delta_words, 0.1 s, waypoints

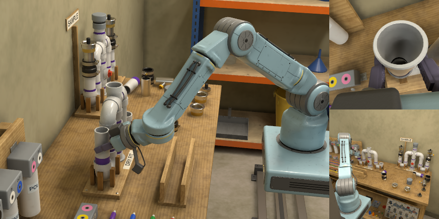R -160 753 1346, -84 50 20, 22 -1 97, 41. Base. Camera 903, 1 42 91, 100 -3 0

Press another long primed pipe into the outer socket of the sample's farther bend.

R down 8 tipnear 1 close 14 B500500500
